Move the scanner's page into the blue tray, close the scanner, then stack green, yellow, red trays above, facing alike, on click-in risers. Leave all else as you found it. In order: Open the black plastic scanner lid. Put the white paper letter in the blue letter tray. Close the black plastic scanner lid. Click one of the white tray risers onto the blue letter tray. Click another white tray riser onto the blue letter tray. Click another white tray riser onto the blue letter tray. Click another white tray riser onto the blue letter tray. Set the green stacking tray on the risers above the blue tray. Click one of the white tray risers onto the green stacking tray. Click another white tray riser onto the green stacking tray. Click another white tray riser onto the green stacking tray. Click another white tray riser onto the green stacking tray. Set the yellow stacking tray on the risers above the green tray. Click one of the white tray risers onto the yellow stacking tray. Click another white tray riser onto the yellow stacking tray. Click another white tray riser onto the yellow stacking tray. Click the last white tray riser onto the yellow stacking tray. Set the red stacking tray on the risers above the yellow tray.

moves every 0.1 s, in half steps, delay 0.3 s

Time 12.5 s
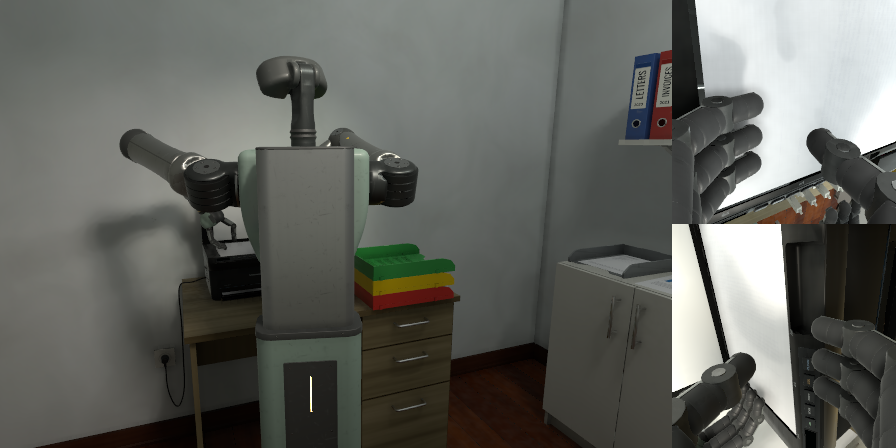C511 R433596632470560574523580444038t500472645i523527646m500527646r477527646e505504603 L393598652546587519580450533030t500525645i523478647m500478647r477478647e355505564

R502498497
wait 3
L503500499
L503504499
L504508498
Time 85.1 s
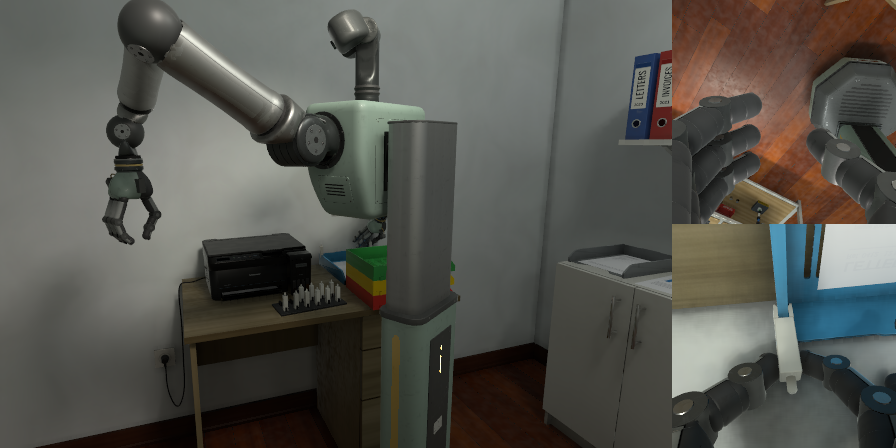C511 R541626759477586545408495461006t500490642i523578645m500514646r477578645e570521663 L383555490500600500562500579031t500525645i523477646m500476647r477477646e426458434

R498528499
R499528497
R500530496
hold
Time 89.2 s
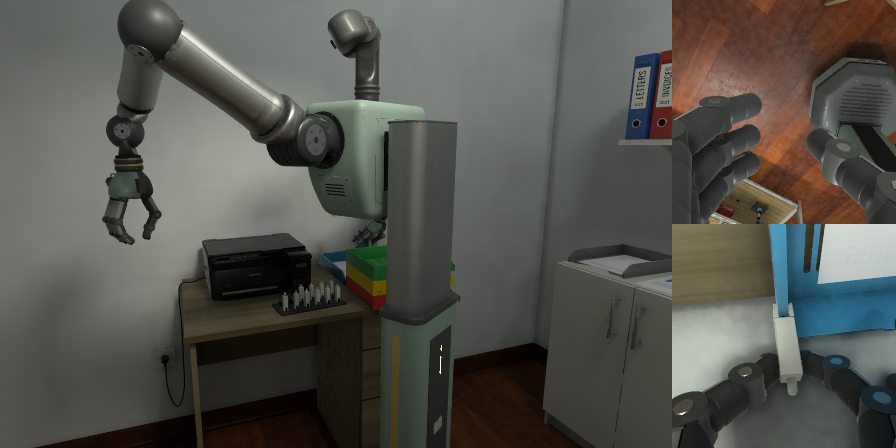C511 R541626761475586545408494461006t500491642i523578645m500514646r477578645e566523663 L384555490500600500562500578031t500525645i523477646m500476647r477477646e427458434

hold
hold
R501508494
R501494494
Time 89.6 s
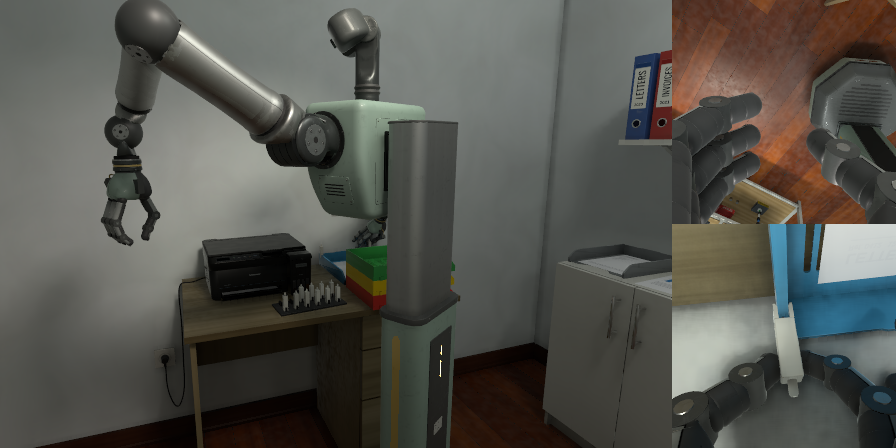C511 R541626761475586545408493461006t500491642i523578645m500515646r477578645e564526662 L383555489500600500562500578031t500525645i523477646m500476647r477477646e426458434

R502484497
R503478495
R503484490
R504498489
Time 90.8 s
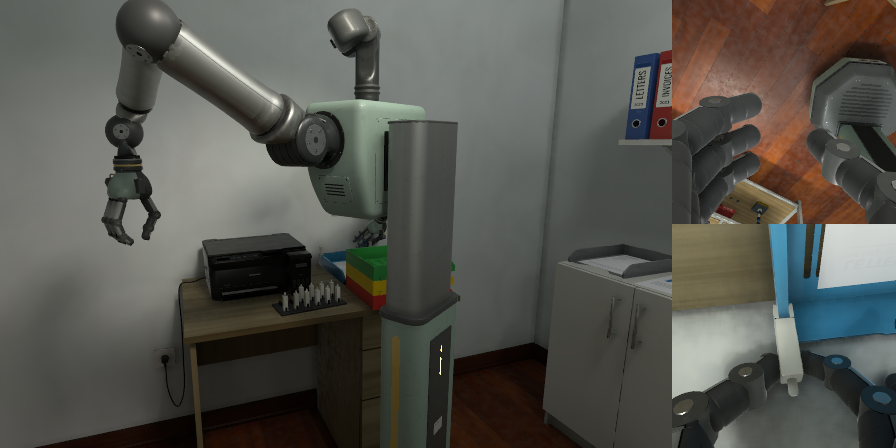C511 R541626759475586545408494461006t500491642i523578645m500515646r477578645e567524662 L383555489500600500562500578031t500525645i523477646m500476647r477477646e426458434

R499526497
R500530496
R500530496
hold
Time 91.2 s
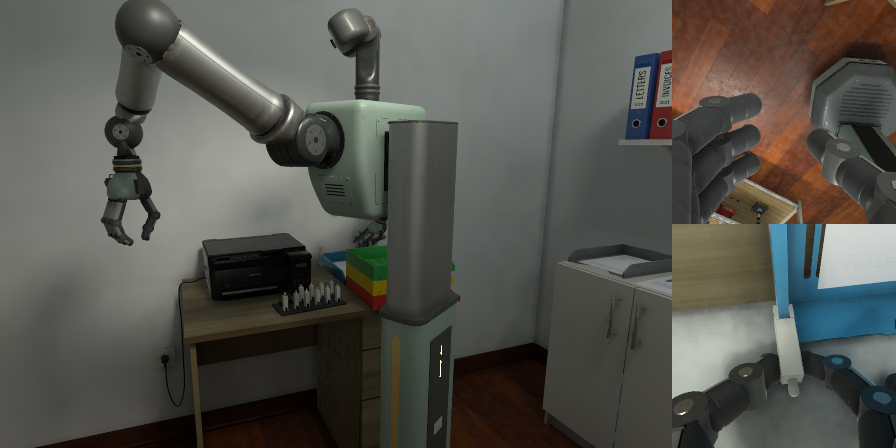C511 R541626759475586545408493461006t500491641i523578645m500515646r477578645e567524662 L383555489500600500562500578031t500525645i523477646m500476647r477477646e426458434

hold
R499534497
R499536497
R500538496
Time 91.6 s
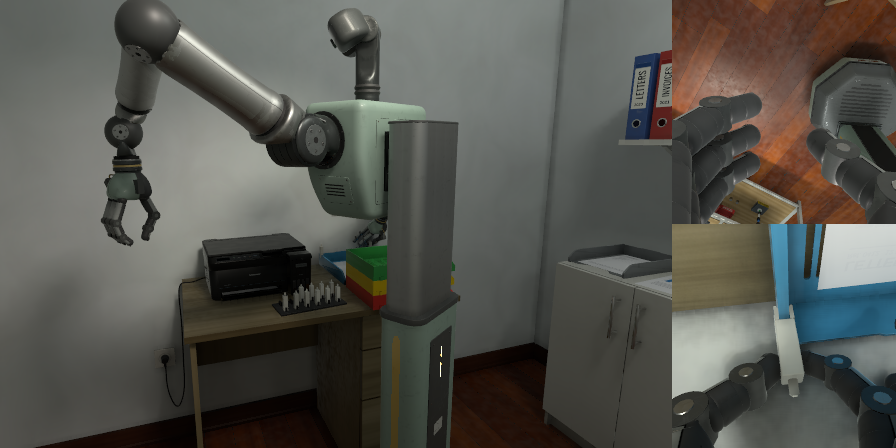C511 R541627759475585546408493461006t500491641i523578645m500515646r477578645e567525662 L383555489500600500562500578031t500525645i523477646m500476647r477477646e426458434

hold
hold
R498540496
R498544496
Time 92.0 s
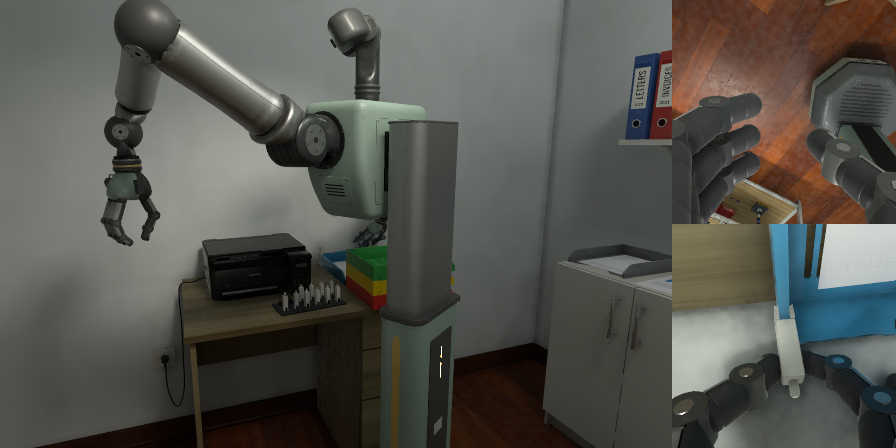C511 R541627759474585546408493461006t500492641i523578645m500515646r477578645e566526662 L383555488500600500562500578031t500525645i523477646m500476647r477477646e426458434

hold
R499544495
hold
hold
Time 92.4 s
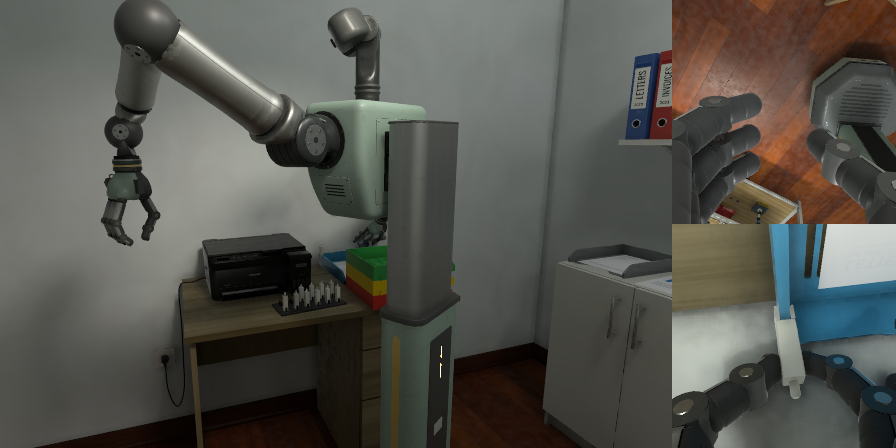C511 R541627759474585546408493461006t500492641i523578645m500515646r477578645e566526662 L384555488500600500562500578031t500525645i523477646m500476647r477477646e426458434

R498530496
R498516496
R498502499
R499488497
R499476497
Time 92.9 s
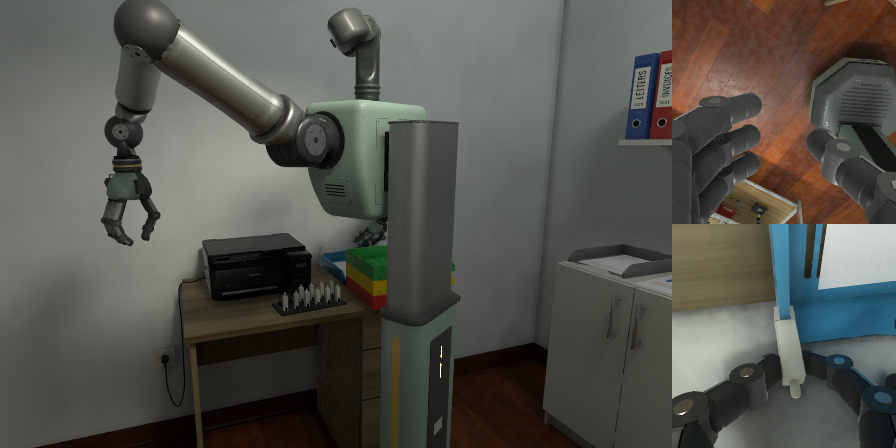C511 R541627759474585546408493461006t500492641i523578645m500515646r477578645e566526662 L384555488500600500562500578031t500525645i523477646m500476647r477477646e426458434

R501462498e511468504
R498460499e504470505
R496464502
R495478501
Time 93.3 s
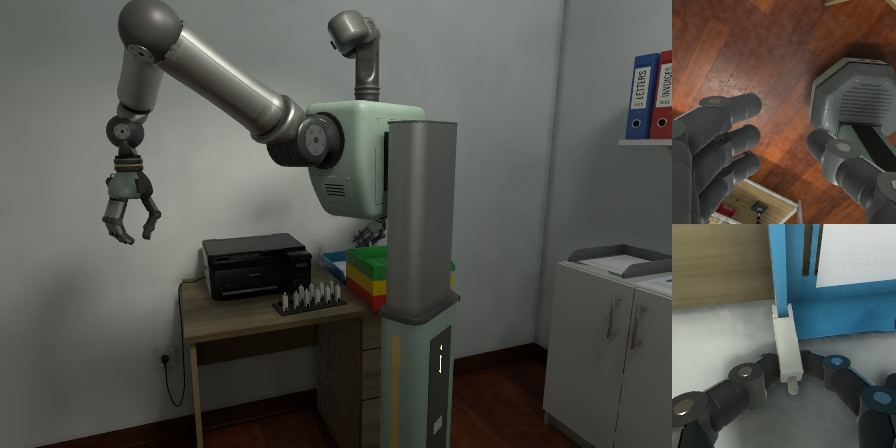C511 R541625760475586544408493461006t500491642i523578645m500515646r477578645e570521663 L383555490500600500562500579031t500525645i523477646m500476647r477477646e426458434

R497492501
hold
hold
R502512497499498502500
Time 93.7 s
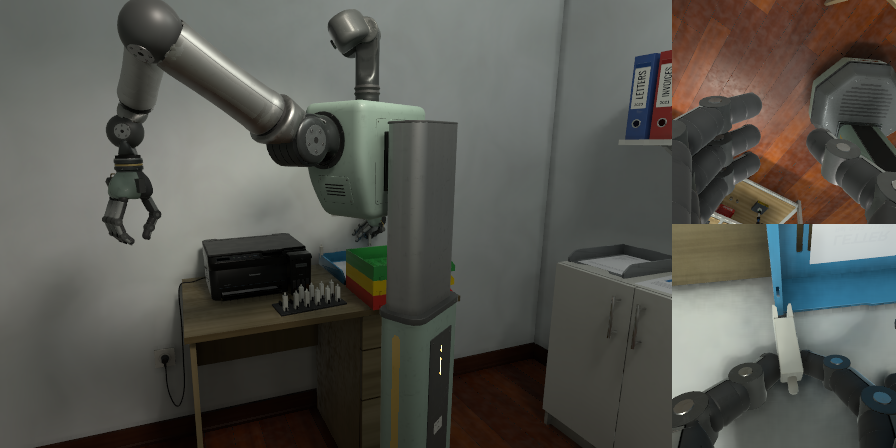C511 R540618760475586544408494461006t500491642i523578645m500515646r477578645e571516663 L384555489500600500562500579031t500525645i523477646m500476647r477477646e427458434

R504526498
R503530499
R503522499502500501500
R502522497
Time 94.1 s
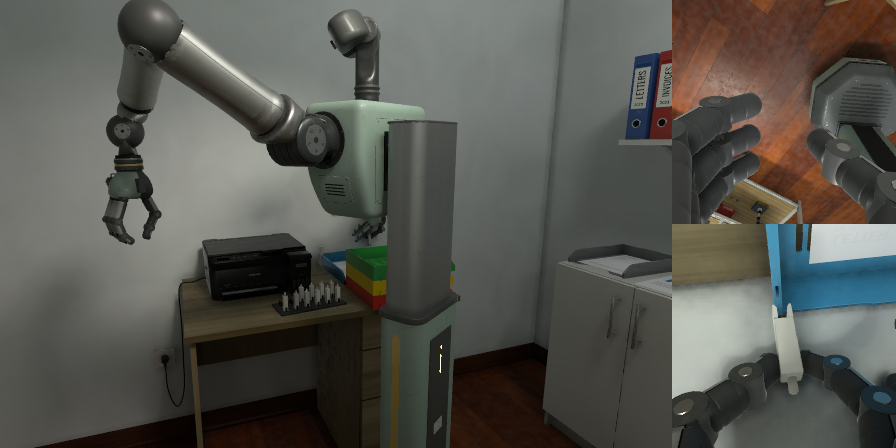C511 R540619760475586544408493461006t500491642i523578645m500515646r477578645e570517663 L384555490500600500562500578031t500525645i523477646m500476647r477477646e427458434

R502522497
R501524498
R500526496
R500526496
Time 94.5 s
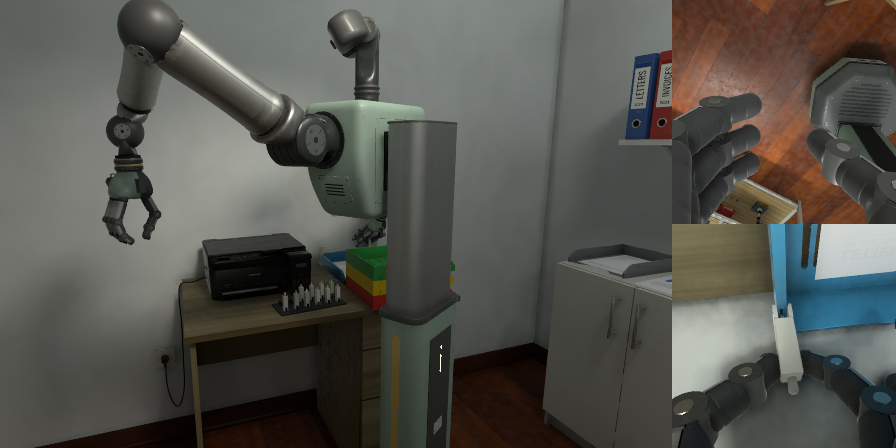C511 R541625760474586544408493460006t500491642i523578645m500515646r477578645e567522663 L383555490500600500562500578031t500525645i523477646m500476647r477477646e427458434

hold
hold
hold
R501510494
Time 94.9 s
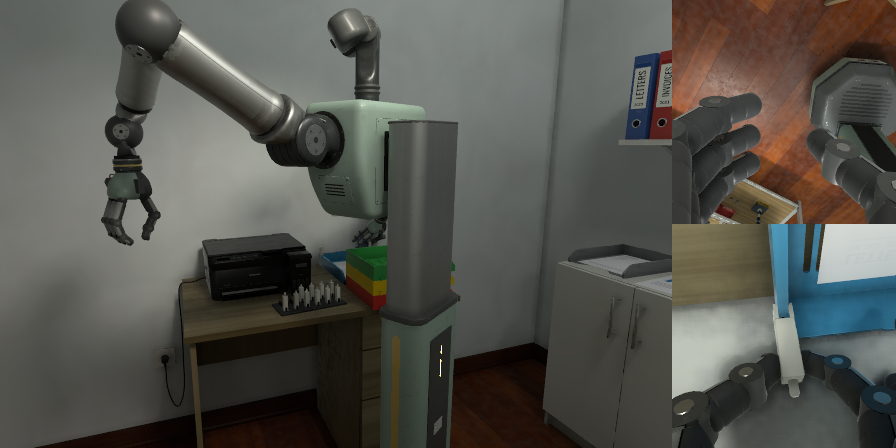C511 R541626761474585545408493461006t500491641i523578645m500515646r477578645e564526662 L383555489500600500562500579031t500525645i523477646m500476647r477477646e426458434

R501494494
R503484495
R504478493
R505486491
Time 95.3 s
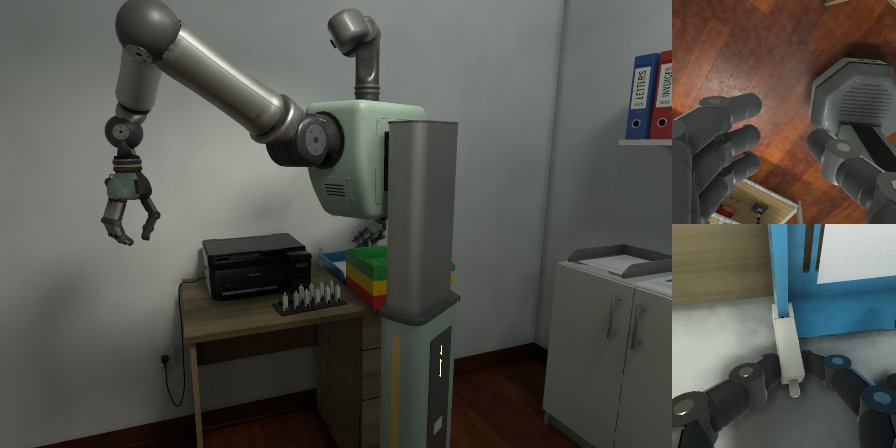C511 R541626761474585545408492460006t500491641i523578645m500515646r477578645e565525662 L383555489500600500562500578031t500525645i523477646m500476647r477477646e426458434

R503500490
R501514491
R499520497
R498522499
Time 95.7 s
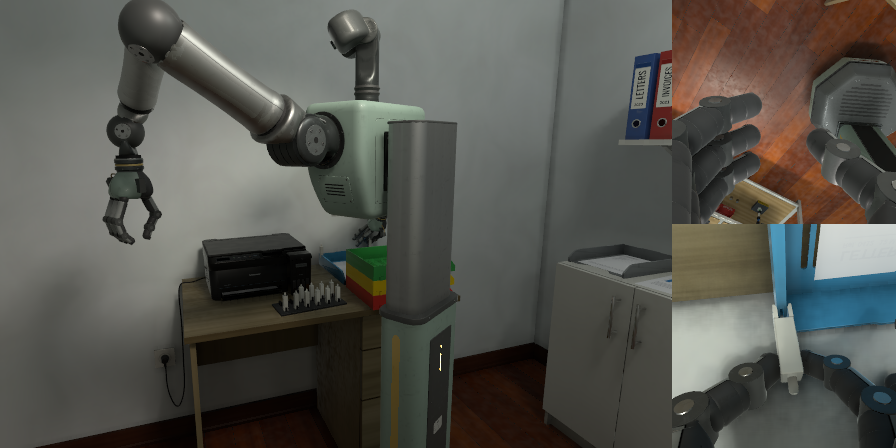C511 R541624760474586544408493460006t500491642i523578645m500515646r477578645e569521663 L384555490500600500562500579031t500525645i523477646m500476647r477477646e427458434

R500524496
R500524496
R500524496
hold
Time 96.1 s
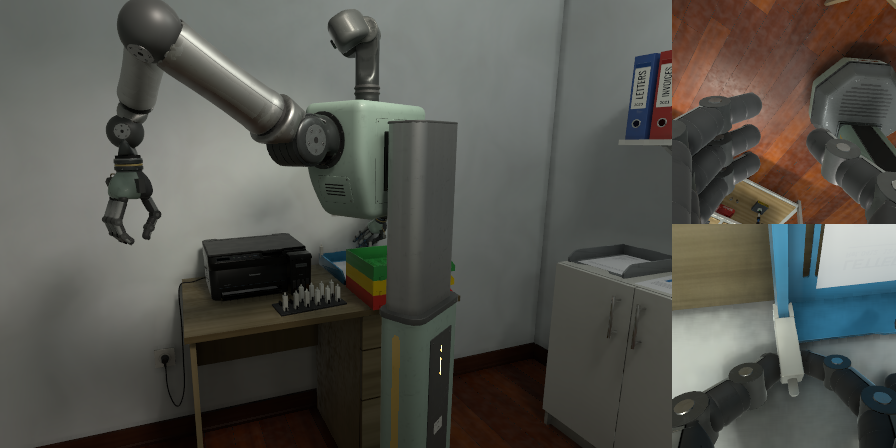C511 R541626759474586544408493460006t500491642i523578645m500515646r477578645e568523662 L384555489500600500562500578031t500525645i523477646m500476647r477477646e426458434

hold
R499528497
R499530497
R500530496
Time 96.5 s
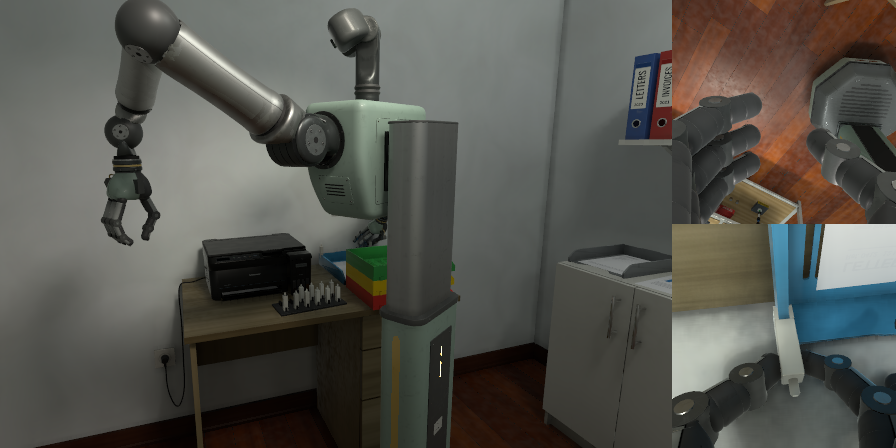C511 R541626759474585545408492461006t500491641i523578645m500515646r477578645e567524662 L383555489500600500562500578031t500525645i523477646m500476647r477477646e426458434

hold
hold
R499534497
R499538497
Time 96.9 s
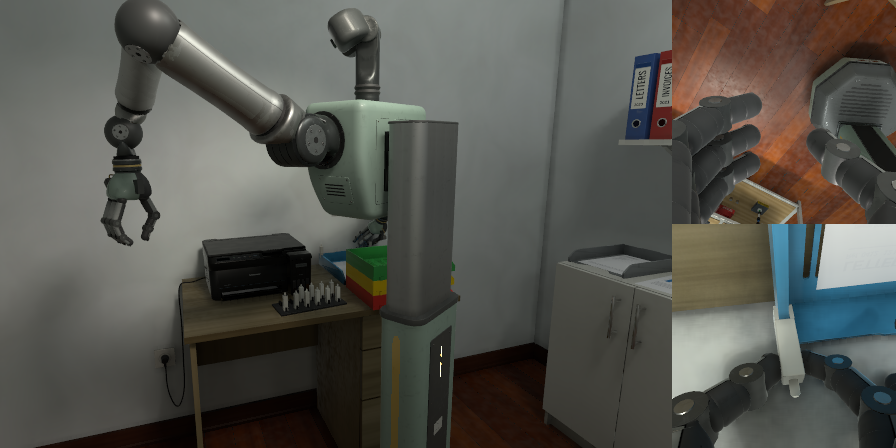C511 R541627759473585545408492461006t500492641i523578645m500515646r477578645e567525662 L383555488500600500562500579031t500525645i523477646m500476647r477477646e426458434

hold
R499538495
hold
hold
